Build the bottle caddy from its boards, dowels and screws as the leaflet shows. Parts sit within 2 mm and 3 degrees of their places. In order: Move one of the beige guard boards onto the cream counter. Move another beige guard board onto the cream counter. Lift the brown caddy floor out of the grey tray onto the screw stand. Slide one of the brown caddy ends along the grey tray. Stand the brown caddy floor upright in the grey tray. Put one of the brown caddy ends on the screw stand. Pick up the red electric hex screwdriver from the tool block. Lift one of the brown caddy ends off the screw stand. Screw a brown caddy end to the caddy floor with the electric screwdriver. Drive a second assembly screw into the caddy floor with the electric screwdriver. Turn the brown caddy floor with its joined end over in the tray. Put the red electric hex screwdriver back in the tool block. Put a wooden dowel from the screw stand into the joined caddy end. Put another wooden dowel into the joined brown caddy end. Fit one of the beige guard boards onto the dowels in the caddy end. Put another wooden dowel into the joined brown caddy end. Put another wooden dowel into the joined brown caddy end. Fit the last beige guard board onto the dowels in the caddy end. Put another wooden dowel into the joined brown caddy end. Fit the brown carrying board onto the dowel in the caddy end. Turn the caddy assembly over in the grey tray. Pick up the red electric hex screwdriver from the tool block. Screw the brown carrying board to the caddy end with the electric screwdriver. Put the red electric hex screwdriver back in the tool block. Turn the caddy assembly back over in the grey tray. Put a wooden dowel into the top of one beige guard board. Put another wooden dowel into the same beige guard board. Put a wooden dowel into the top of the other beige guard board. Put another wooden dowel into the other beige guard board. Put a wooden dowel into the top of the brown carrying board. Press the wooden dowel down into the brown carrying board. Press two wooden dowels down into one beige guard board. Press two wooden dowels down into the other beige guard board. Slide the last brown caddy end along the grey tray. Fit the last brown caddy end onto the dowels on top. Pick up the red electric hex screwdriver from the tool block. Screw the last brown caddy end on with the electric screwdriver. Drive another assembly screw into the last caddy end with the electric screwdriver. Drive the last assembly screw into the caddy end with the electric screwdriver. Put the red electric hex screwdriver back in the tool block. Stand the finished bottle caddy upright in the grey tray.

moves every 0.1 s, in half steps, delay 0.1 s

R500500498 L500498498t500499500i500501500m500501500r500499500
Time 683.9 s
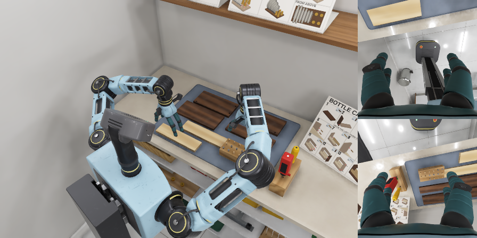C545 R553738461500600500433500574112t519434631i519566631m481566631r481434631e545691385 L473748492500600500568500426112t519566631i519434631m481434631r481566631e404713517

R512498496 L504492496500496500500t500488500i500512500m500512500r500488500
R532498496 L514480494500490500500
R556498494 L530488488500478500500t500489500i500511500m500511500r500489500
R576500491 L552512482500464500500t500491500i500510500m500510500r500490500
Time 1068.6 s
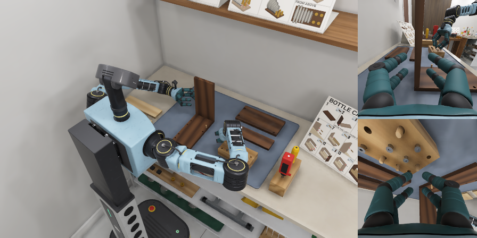C545 R539801513493586550401500486018t518483631i519517631m481517631r481483631e536736412 L500794583582498442442498418039t519528631i519472631m481472630r481528631e394758587

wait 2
R498506500498502500500
R496514500
R496520500
R498520500
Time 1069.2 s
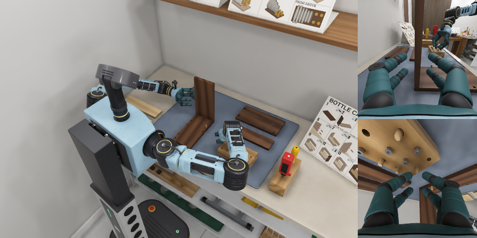C545 R539802513493587549401500487018t518483631i519517631m481517631r481483631e536736412 L500794583582498442442498418039t519528631i519472631m481472630r481528631e394758587

hold
R498506498
hold
Rt500505500i500496500m500495500r500505500
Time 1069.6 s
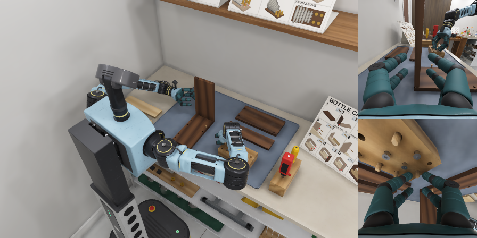C545 R539805513493587549401500487018t518483631i519517631m481517631r481483631e536736413 L500794583582498442442498418039t519528631i519472631m481472630r481528631e394758587

hold
Ri500496500m500495500r500505500
Rt501506500i500496500m500495500r500505500
Rt501505500i500496500m500495500r500505500
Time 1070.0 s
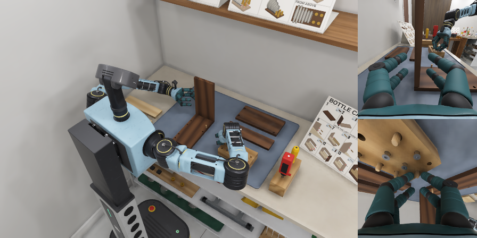C545 R539805513494587549401500487011t518487631i519514631m481513631r481487631e536736413 L500794583582498442442498418039t519528631i519472631m481472630r481528631e394758587

Rt501506500i500495500m500495500r500505500
Rt500506500i500495500m500495500r500505500
Rt500502499i500499500m500499500r500501500
Rt500505497i500494497m500495497r500505497
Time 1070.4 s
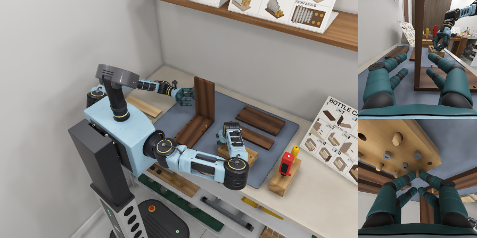C545 R539805513494587549401500487005t518490632i519511632m481508631r481493631e536736413 L500794583582498442442498418039t519528631i519472631m481472630r481528631e394758587

Rt501508496i500489495m500491495r500509495
Rt501510496i500487494m500488494r500512494
hold
hold
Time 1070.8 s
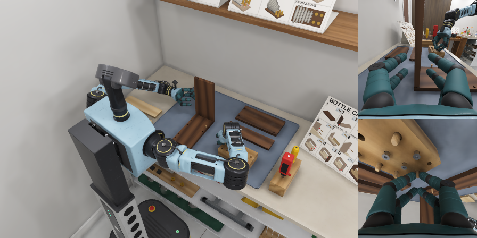C545 R539805513494587549401500487003t518491631i519511631m481506630r481494630e536736413 L499794583582498442442498418039t519528631i519472631m481472630r481528631e394758587

hold
R498496498
R498486498
R498474500
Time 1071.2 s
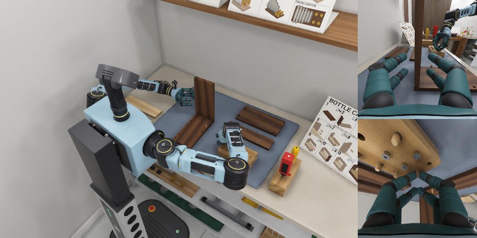C545 R539805513493587549401500487003t518492631i519511631m481506630r481494630e536736413 L500794583582498442442498418039t519528631i519472631m481472630r481528631e394758587

R498466500t500506497i500491496m500493497r500507497
R488470510t500503499i500494498m500497499r500503499
R474482528500498500500
R454496550500494500500e522486554
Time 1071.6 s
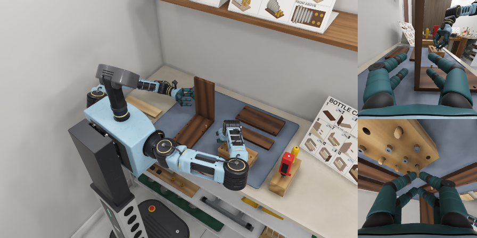C545 R539800514493587549401500487003t519491631i519511631m481506630r481494630e536736412 L500794583582498442442498418039t519528631i519472631m481472630r481528631e394758587

R441506568500492500500t500504498r500504498e527484578
R427510581500490500500e527484598
R417510591500490500500t500505498i500492497m500495498r500505498
R415508593500490500500t500506498i500491496m500493497r500507497
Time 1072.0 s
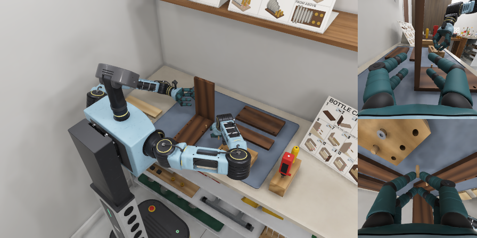C545 R530801524491587548401500483004t519491631i519511631m481506630r481494630e540733424 L500794583582498442442498418039t519528631i519472631m481472630r481528631e394758587

R417508591502490500500t500506497i501489495m500492496r500508496
R429512577502492500500t500507497i501488495m500491496r500509496
R442518562502494500500t500508496i501487494m500490495r500510495
R460524540502496500500i501487494m500489495r500511495
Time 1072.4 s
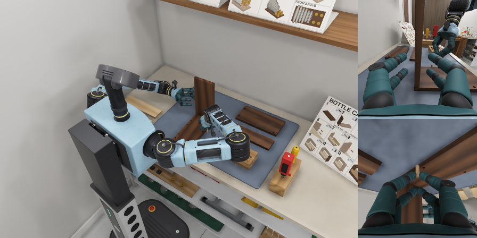C545 R516803540489587548403500478003t519491631i519511631m481506630r481494630e542732443 L500794583582498442442498418039t519528631i519472631m481472630r481528631e393758587

R478530520i501487494
R492526506i501487494
Rt500507498i501489495m500492496r500509496
Rt500504499i501493497m500495498r500505498
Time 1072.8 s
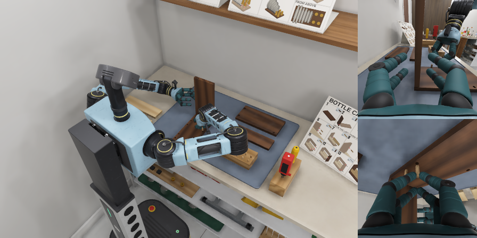C545 R511807545488587548403500476003t519492631i519511631m481506630r481494630e541735450 L499794584582498442442498418039t519528631i519472631m481472630r481528631e393758587

Rt500503499i501494498m500497499r500503499
R498500498i501494498
Ri501494497m500496498r500504498
Ri501493497
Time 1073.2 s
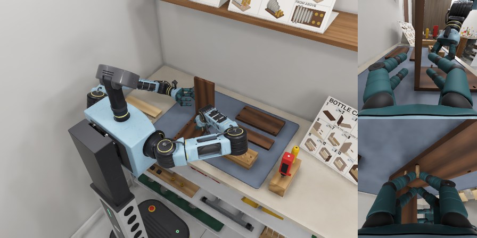C545 R511808545488587548403500476004t519491631i519511631m481506631r481494631e541735450 L499794583582498442442498418039t519528631i519472631m481472630r481528631e393758587

R500502498498500500500i501493497
R502504498496500502500i501494498
R502508498i501494497
R500510498i501494497
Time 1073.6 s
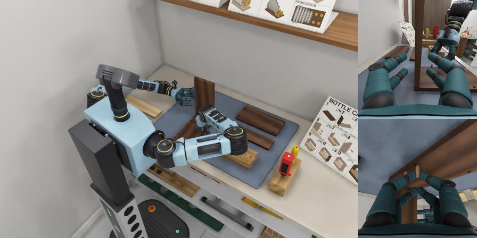C545 R511808545488587547403499476004t519491631i519511631m481506630r481494630e541735451 L499794583582498442442498418039t519528631i519472631m481472630r481528631e393758587

Ri502494497e500498504
Ri502494498
Rt500505498i502493498m500495498r500505498
Rt500506498i502491497m500493497r500507497
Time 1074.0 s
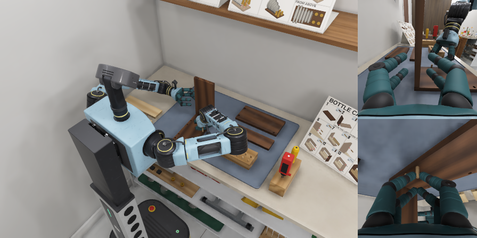C545 R511810545487588546403498476004t519491631i519511630m481506630r481494630e541735451 L499794584582498442442498418039t519528631i519472631m481472630r481528631e394758587

Rt500507497i502490496m500492496r500508496
Ri502489496m500491496r500509496
Rt500504499i501494498m500496498r500504498
Rt500499500i500501500m500501500r500499500
Rt500497500i500502500m500503500r500497500
Rt500496500i500504500m500504500r500496500
Rt500495500i500506500m500507500r500493500
Ri500505500
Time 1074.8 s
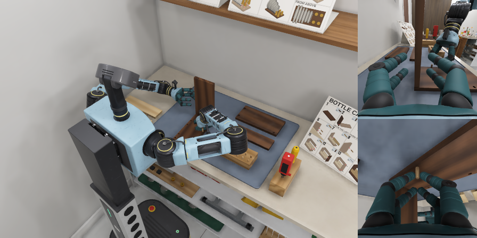C545 R511810545487588546403498476008t519488631i519513631m481509630r481492630e541735451 L500794583582498442442498418039t519528631i519472631m481472630r481528631e394758587

Ri500501501m500505501r500495501
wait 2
Rr500499500
R500496498
R500490498
